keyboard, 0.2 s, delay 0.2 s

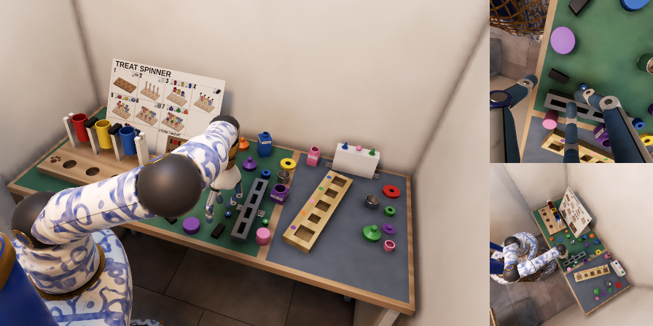R -28 746 683, -1 100 0, 47 0 88, 46, tips 0 -65 147, 12 7 146, -12 7 147. Base. Camera 838, 3 66 75, 100 -5 0

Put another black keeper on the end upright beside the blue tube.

> d1 f2 s1 x1
